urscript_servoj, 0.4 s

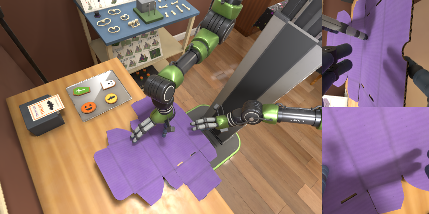R joints -18 4 84 17 -94 24, 514 -47 832, 49 14 -86, 86 -22 45, 126, tips 0 -72 146, 12 74 147, -12 74 147. L joints -55 -29 92 -19 -33 48, 327 17 808, 86 -41 -30, -33 -1 -94, 61, tips 0 40 146, 12 -38 146, -12 -38 146. Torso joints 734. Base. Camera 680 145 1486, -36 -37 -86, -82 56 11
servoj([-0.3146, 0.0762, 1.4615, 0.3011, -1.6357, 0.4213]) # right
rq_move(0) # right
set_thumb([0.000, -0.072, 0.146]) # right
set_index([0.012, 0.074, 0.147]) # right
set_middle([-0.012, 0.074, 0.147]) # right
servoj([-0.9575, -0.5134, 1.6143, -0.3359, -0.5751, 0.8331]) # left
rq_move(132) # left
set_thumb([0.000, 0.040, 0.146]) # left
set_index([0.012, -0.038, 0.146]) # left
set_middle([-0.012, -0.038, 0.146]) # left
set_torso([0.734])
set_base([0.000, 0.000, 0.0000])

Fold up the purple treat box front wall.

servoj([-0.3210, 0.0690, 1.4409, 0.2916, -1.5940, 0.4206]) # right
set_thumb([0.000, -0.079, 0.144]) # right
servoj([-0.9530, -0.5074, 1.6017, -0.3195, -0.5689, 0.8166]) # left
rq_move(134) # left
set_thumb([0.000, 0.039, 0.146]) # left
set_torso([0.733])
set_base([0.000, 0.000, 0.0004])
